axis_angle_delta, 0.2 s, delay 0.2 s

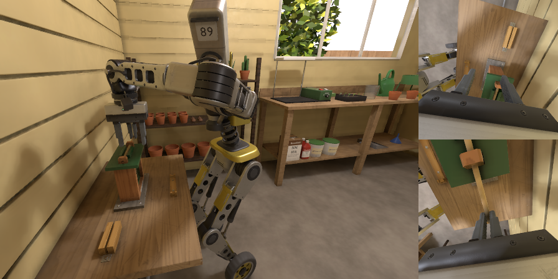R 391 -180 196, 0 0 -100, 95 -30 0, 9. L 432 150 292, 0 0 -100, 95 -31 0, 56. Base. Camera 493 750 514, -46 -81 -37, -87 49 -1

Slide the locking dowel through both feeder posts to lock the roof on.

right position: 0.7 2.3 0.0; rotation: 0.71 -0.71 -0.01 0.2; gripper: 0.0
left position: 0.0 0.0 0.0
base: 0.0 0.0 0.0
